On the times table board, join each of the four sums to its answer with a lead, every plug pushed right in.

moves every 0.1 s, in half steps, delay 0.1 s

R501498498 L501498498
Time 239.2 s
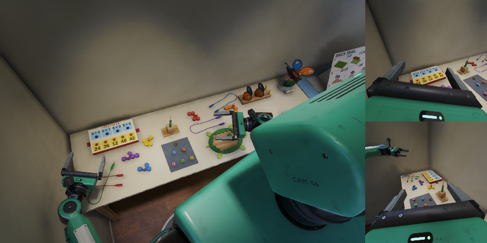C558 R552711376402519502500488599110e666673310 L419704335500516599598520497110e477695207

B500497505
B500488519
B501476536
B502466552
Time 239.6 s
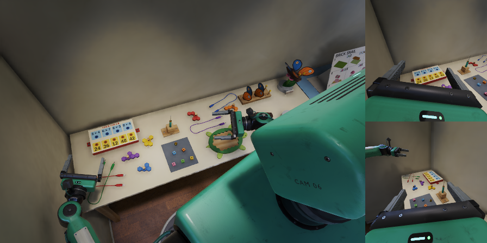C558 R549710377402519499496488599110e666673314 L418704331496515599598520501110e479695207

B502459562
B502456566
B502458563
B502465555
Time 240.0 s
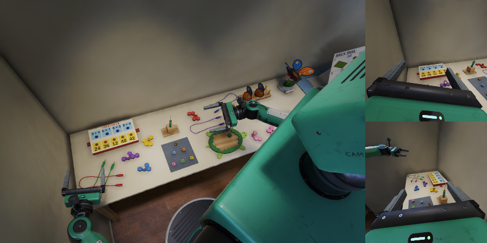C558 R542711386404519481479488597110e667673341 L421704318479516596596521518110e501695205

B501474542
B501486524
hold
hold
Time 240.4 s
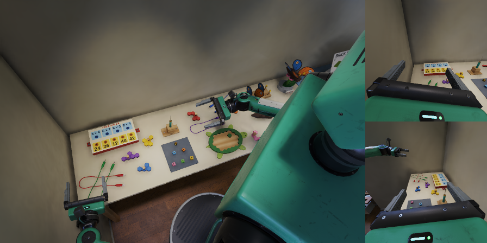C558 R536711390406519471469488594110e665673362 L423704309469516594594521528110e517695206

hold
hold
hold
hold
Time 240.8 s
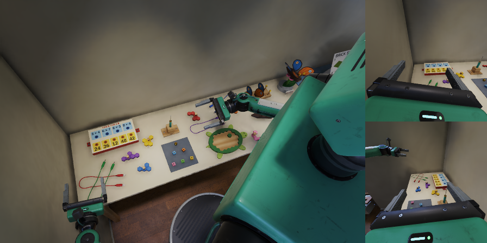C558 R535711389406519471469488594110e665673362 L422704309469516594594520528110e517695205

hold
hold
hold
R501502499 L501502499
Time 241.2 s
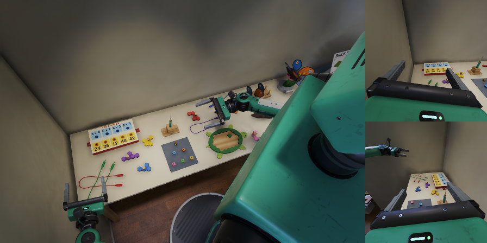C558 R536711389406519471469488594110e665673362 L422704309469516594594520528110e517695206

R501512499e500514500 L501512499e500514500
R501528499e500530500 L501528499e500530500
R501542499e500542500 L500542497e500542500
R501552499e496548498 L500552497e501546504
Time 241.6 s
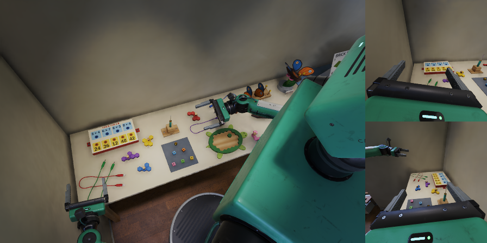C558 R536715389406519471469488594110e664676362 L422708309469516594594520528110e517698206

R500552497e496548498 L501552499e501546504
R500544497e499544499 L501544499e500544500
R501538499e500542500 L501538499e499542499
R501540499e500542500 L501540499e500542500
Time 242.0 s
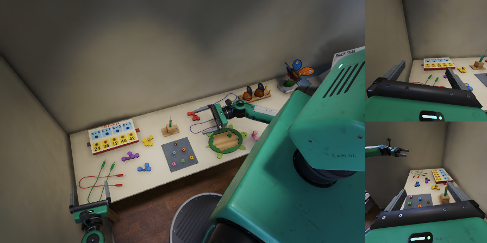C558 R536725389406519471469488594110e664685361 L422718309469516594594520528110e517707206

R501538499e501542501 L501540499e500542500
R501538499e501542501 L501540499e500542500
R501540499e501542501 L501538499e500542500
R500538497e501542501 L501536499e499542499
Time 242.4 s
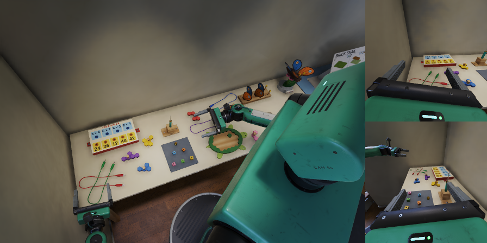C558 R536734389406519471469488594110e664694361 L422728309469516594594520528110e517716206

R500526497e504536504 L500526497e496540496
R501510499 L500512497
hold
hold
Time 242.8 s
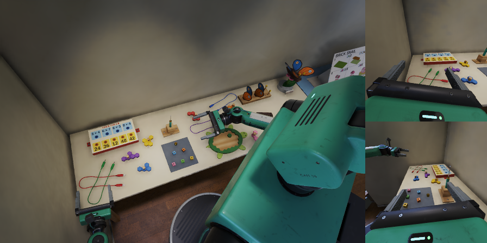C558 R536739389406519471469488594110e665701362 L422732309469516594594520528110e517724206

hold
hold
R487498495499504499460 L500506497496500498460
R471496491499510496460 L500514494492500494460
R451494488497514494460 L500524492488502492460
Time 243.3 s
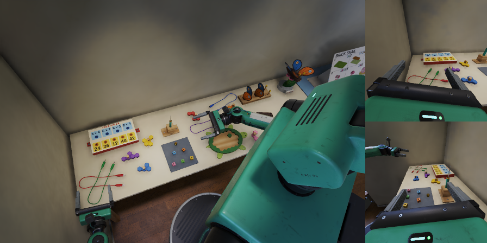C558 R535739389406519472470488595109e664701362 L422733309469517594594520528100e516723205

R440494487496518493460 L499532490483502491460
R431494484496522490466 L498536489481504488462
R426494484495524488500 L499538490479504486500
R427482479496520496500e458456638 L499536490481502488500
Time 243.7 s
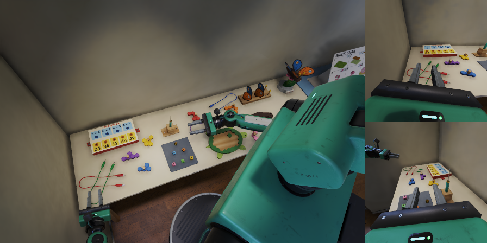C558 R523738386404524484481492598035e661702368 L422739307472529592596516524022e512722202

R448484485496514498500e448430663 L500528492485502489500
R471498494497512494500e448432636 L502518493489502494500
R479504498499510493500e452458587 L500514494490502495500
R476502492499510493500e456480553 L502514493490500495500
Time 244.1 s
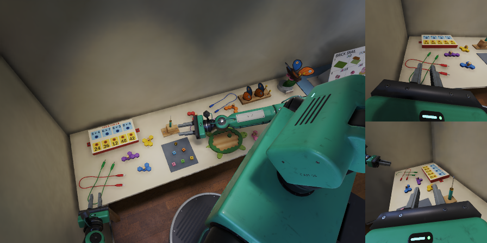C558 R510736384404527495493495600035e651691396 L422745306476541588597512521022e508720200

R474496492497510494500e457494536 L502514493492500494500
R468496491497510494500e455504525 L502516493492502494500
R443494487496518493500e431522522 L499530490483504491500
R417492480495526488500e399538516 L499542487477504486500
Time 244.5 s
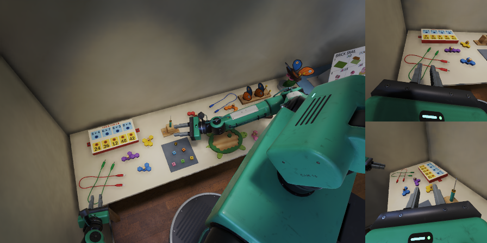C558 R505736383405531502501497600035e642689404 L422749305479548585598509519022e506720199

R405492475494530487500e382550504 L498544486475502485500
R404490474495530486500e377556487 L499536487479502486500
R405490475494530487500 L501526489485502489500
R408490476494530487500 L502516493489502494500
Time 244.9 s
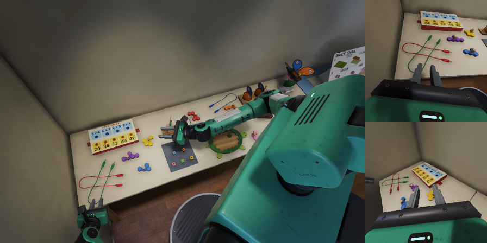C558 R486735379410540519521500598035e620699405 L421758303486563577599502516022e500718200

R408490476494532487500 L503508494
R408490478494532487500 L503502497
R408488478494532487500
R409488477494530487500
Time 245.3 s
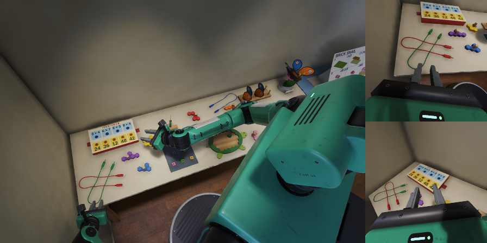C558 R466733374420549536542501591035e593710395 L421760302488567574599500516022e498718200

R422490479495526488500
R436492483495522491500
R455494486496518493500
R469494490499512496500
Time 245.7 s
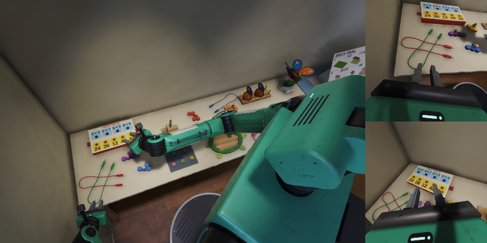C558 R448732369433557548558501581035e569712382 L421760302488567574599500516022e498718200

R485496495499506499500
hold
hold
hold
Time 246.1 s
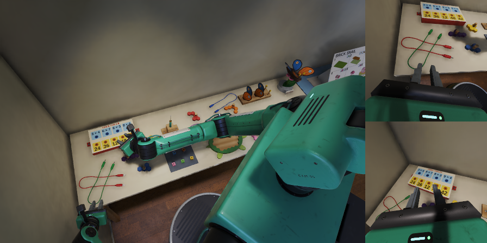C558 R444731368437559551563500578035e562712378 L421760302488567574599500516022e498718200

hold
hold
R504498502 L504496502
hold
hold
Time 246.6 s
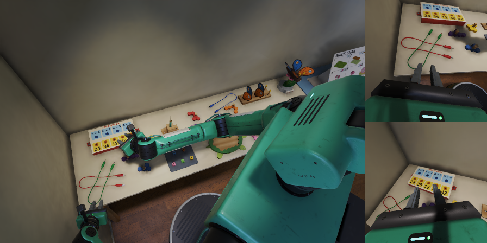C558 R444731368437559551563500578035e563712378 L421760302488567574599500516022e498718200

hold
L501506513500498500500
L497514527
L495522545500496500500
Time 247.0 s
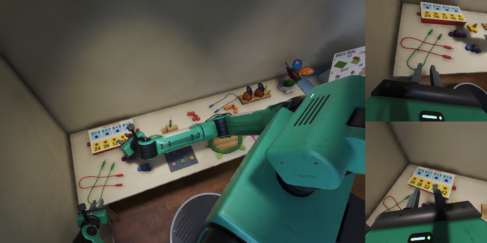C558 R444731368437559551563500578035e563712378 L421761303488567574599500516022e498718201

L492528553
L496534552500496500500
L497534538
L499530523
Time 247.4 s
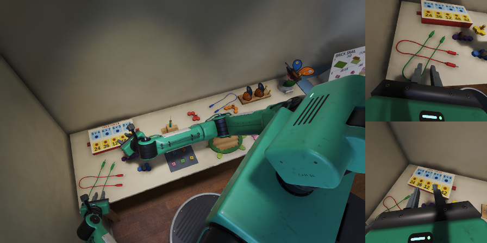C558 R444731368437559551563500578035e563712378 L419768314486567573598500519022e497721211

R504496499 L501526510
L501522504
L501518501
L501514501
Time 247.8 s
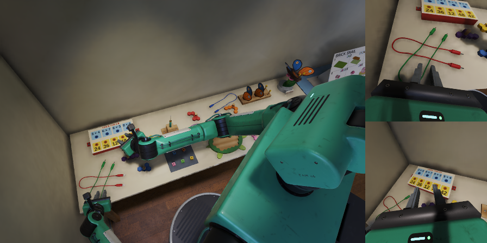C558 R444731368437559551563500578035e563712378 L419773316486566573598500519021e497722215

L501516501
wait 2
L501518501
hold
L501516501
L501508501
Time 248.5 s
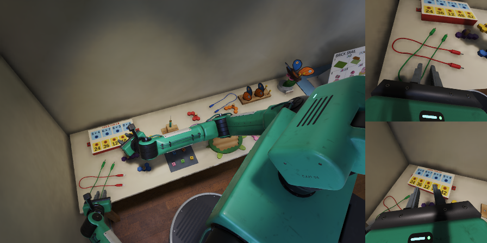C558 R445731368437559551563500578035e563712378 L419773316485566574598500519021e497722215

L501502501496500498479
L501500501
hold
hold
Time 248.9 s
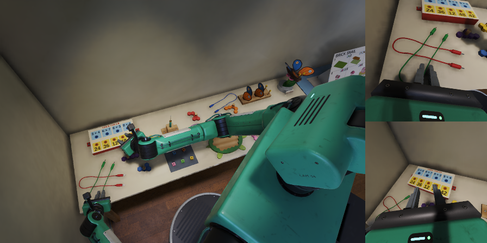C558 R444731368437559551563500578035e563712378 L418773316486567573598500519002e496722215

L507498502
L506492500
L503484500
L500468500
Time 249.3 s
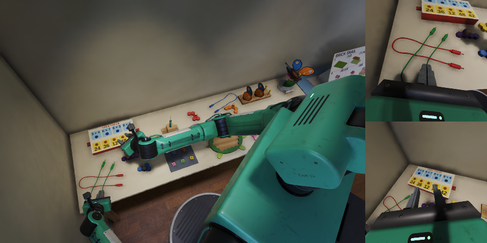C558 R444731368437559551563500578035e563712378 L419772316486567573598500519001e496722215

L501456499503500500500e492494488
L503442500e491494484
L503432500503500500500e491494487
L501424501503500500500e491494490
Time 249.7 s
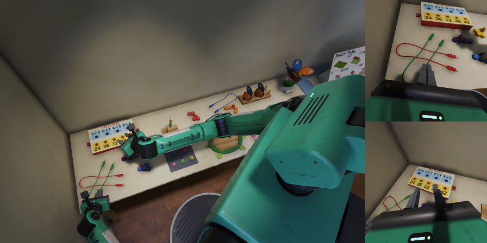C558 R444731368437559551563500578035e563712378 L419764316486566574598500519001e496721212

L500420500504500502500e488492489
L501418501
L503418500503500500500
L501416501504500502500
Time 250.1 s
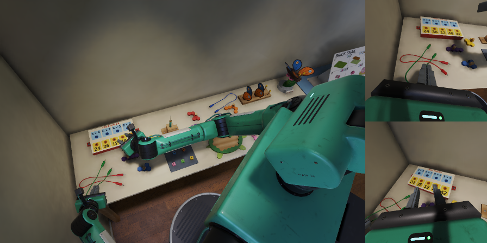C558 R444731368437559551563500578035e563712378 L419748316486565575598500519001e494720210

L501418501504500502500
L501416501504500502500
L503416500
L503418500503500500500e472488499
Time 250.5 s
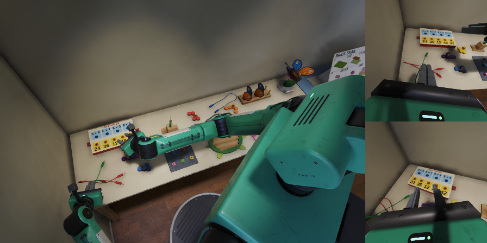C558 R444731368437559551563500578035e563712378 L419731316485563576598500519001e491718209

L503418500506500500500e470486500
L501418501
L503418500503500500500
L501416501503500500500
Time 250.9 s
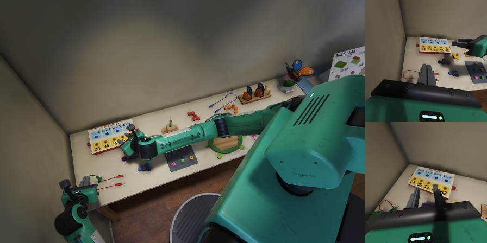C558 R444731368437559551563500578035e563712378 L419715316485561578598500520001e485716208

L503418500504500502500
L503416500
L503418500504500502500
L501416501
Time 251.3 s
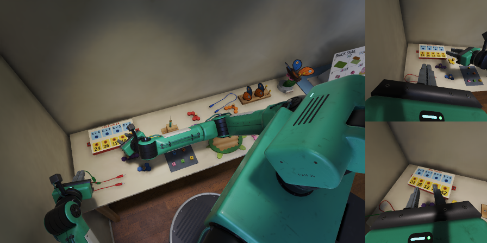C558 R444731368437559551563500578035e563712378 L419700315484559579598500520001e479713210

L503420500503502500500
L503428500503502500500
L503440500503500500500
L504454502503500500500
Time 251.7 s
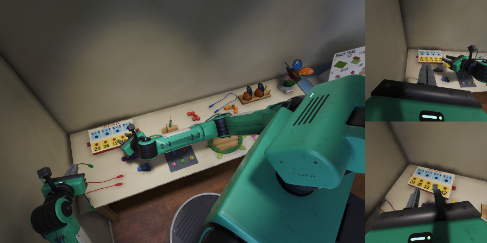C558 R444731368437559551563500578035e563712378 L419682315484557581598500519001e471709214

L503466500
L503482500501500501500
hold
hold
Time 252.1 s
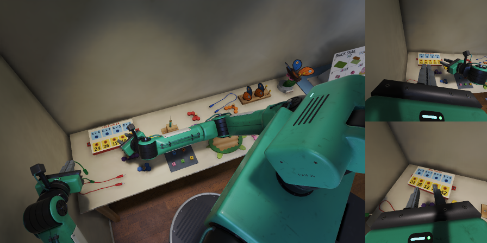C558 R444731368437559551563500578035e563712378 L419675315484556581598500519001e467707215

hold
hold
hold
hold
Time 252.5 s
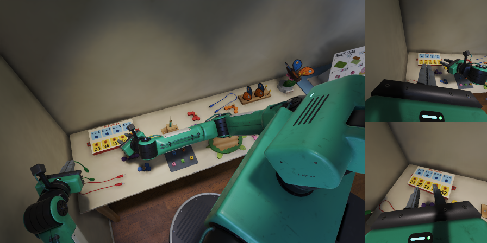C558 R444731368437559551563500578035e563712378 L419675315484556581598500519001e467707215

hold
hold
hold
hold
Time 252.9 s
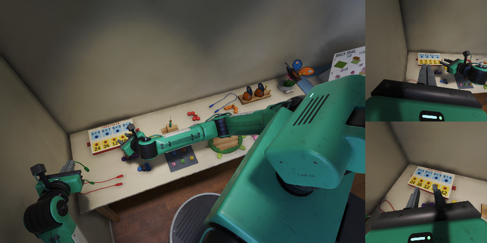C558 R444731368437559551563500578035e563712378 L419675315484556581598500519001e467707215

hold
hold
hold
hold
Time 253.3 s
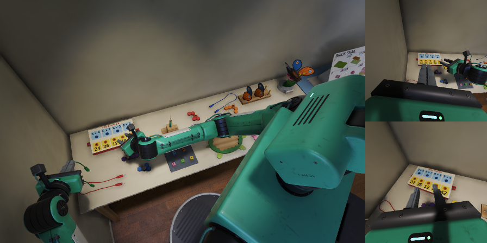C558 R444731368437559551563500578035e563712378 L419675315484556581598500519001e467707215

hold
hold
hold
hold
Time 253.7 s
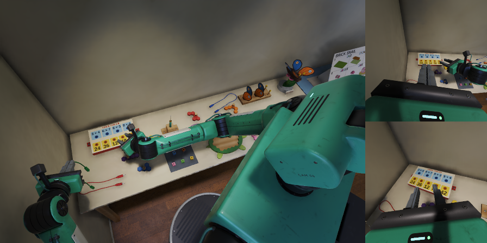C558 R444731368437559551563500578035e563712378 L419675315484556581598500519001e467707215

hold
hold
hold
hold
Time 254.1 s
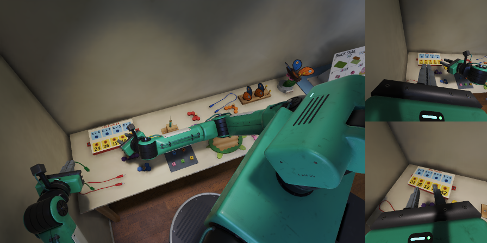C558 R444731368437559551563500578035e563712378 L419675315484556581598500519001e467707215

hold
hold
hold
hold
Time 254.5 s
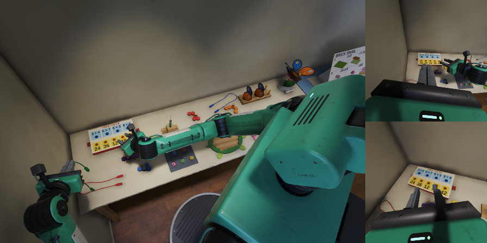C558 R444731368437559551563500578035e563712378 L419675315484556581598500519001e467707215

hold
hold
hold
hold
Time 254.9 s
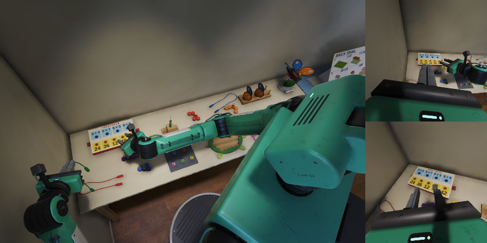C558 R444731368437559551563500578035e563712378 L419675315484556581598500519001e467707215

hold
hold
L505498509500502500500
L508498517500504500500
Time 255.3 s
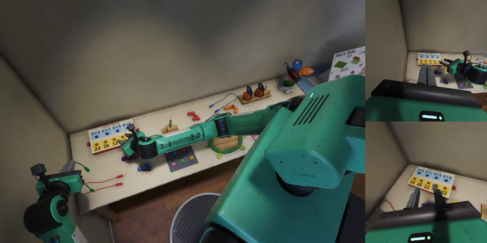C558 R444731368437559551563500578035e563712378 L419675315484556581598500519001e467707215

L510500529499508501500
L512502537497512500500
L516502548497514500500
L518502556497516500500
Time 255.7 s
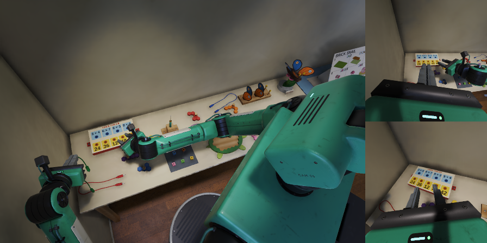C558 R444731368437559551563500578035e563712378 L420675322490557582599500513001e465707219

L524502568497520503500
L524504578496522501500
L527504586496526501500
L529506592496528501500
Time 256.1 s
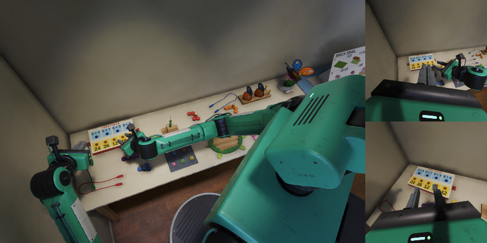C558 R444731368437559551563500578035e563712378 L424677337501559581600500498001e461705230

L531506596494528503500
L531506596494528503500
L529504595496528501500
R503500500 L529506592496528501500
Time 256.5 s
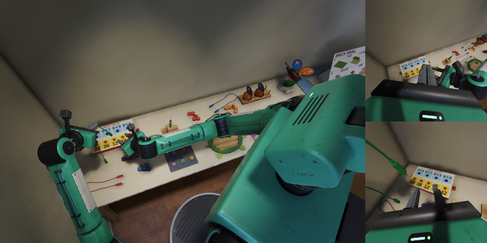C558 R444731368437559551563500578035e563712378 L430679357517562576597501477001e456700247

R500508503 L525506585496526501500
R500516506 L523504576496524501500
R498520507 L521504568496520501500
R498520507 L520502558496518501500
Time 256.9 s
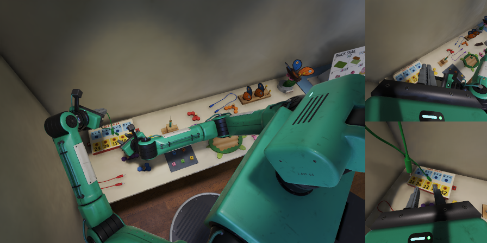C558 R444734369437559551563500578035e563712378 L435680374531565569591501459001e454693263

R497520506 L516502548499516501500
R498518504 L512500537499512501500
R500510503 L509500527499508501500
L509500519500506500500
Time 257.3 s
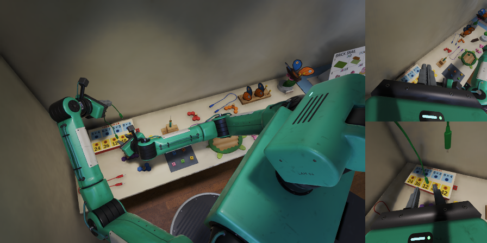C558 R443738370437559551563500578035e563712377 L437681384537567564586500450001e454688274

L505498509
hold
hold
hold
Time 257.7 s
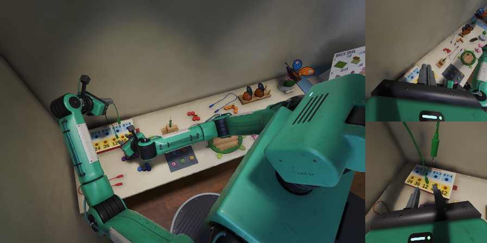C558 R443738371437559551563500578035e564712378 L438681386539567564585500448001e454686277

R501498499
L503498500
R500498497
hold
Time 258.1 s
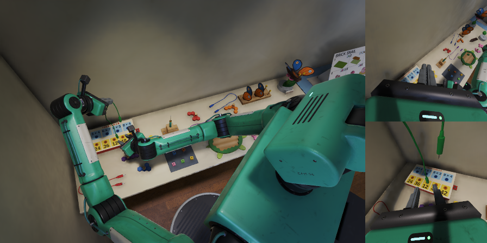C558 R443738371437559551563500578035e564712378 L438681386539566564586500448001e454686277

hold
hold
hold
hold
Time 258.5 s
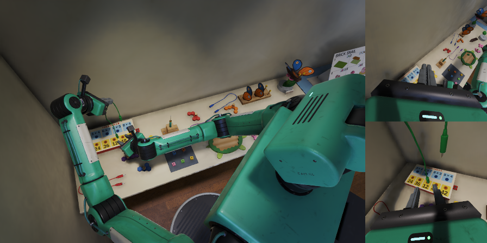C558 R443738370437559551563500578035e563712377 L438681386539566564586500448001e454686277

hold
hold
hold
hold
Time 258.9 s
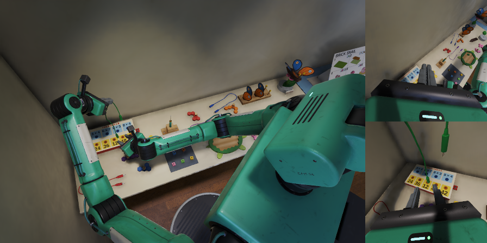C558 R443738370437559551563500578035e563712377 L438681386539566564586500448001e454686277

hold
R492506510500500497495
R482518522
R470528532499500496500
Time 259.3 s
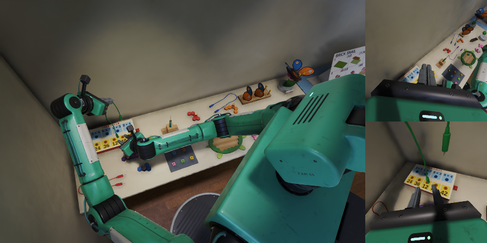C558 R442739372438560551563499578030e563712377 L438681386539566564586500448001e454686277

R465534539
R464532538499500496500
R470530530
R478522520 L503498497
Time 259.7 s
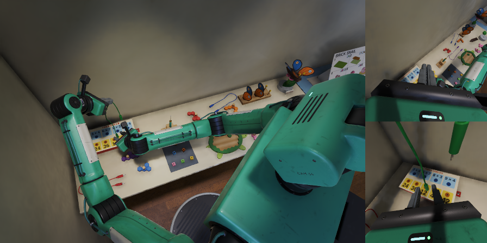C558 R434747379440562551563498578030e558709378 L438681386539567564586500448001e454686277

R485514513
R493506507
hold
hold
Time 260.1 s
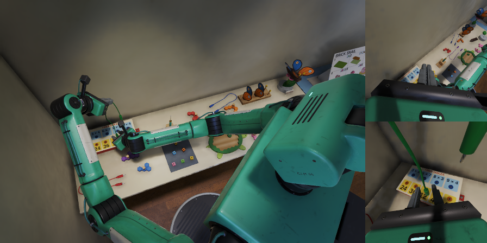C558 R431750382440562551563498578030e554708377 L438681386539566564586500448001e454686276

R504498499500500500470
hold
hold
R501496499
